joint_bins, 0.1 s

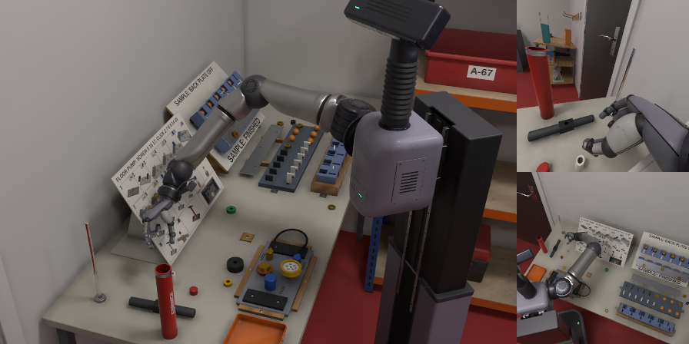R joints 102 51 35 78 19 -24 -58, 567 -205 135, -7 60 -80, 99 16 3, 27, tips 13 12 105, 13 66 105, 5 36 62, -8 34 56. Torso joints 823. Base. Camera 686 1051 1126, -25 -81 -53, -96 29 0

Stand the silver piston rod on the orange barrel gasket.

124 126 133 126 134 140 132 86 128 128 128 128 128 128 128 128 128 128 128 128 128 128 128 128
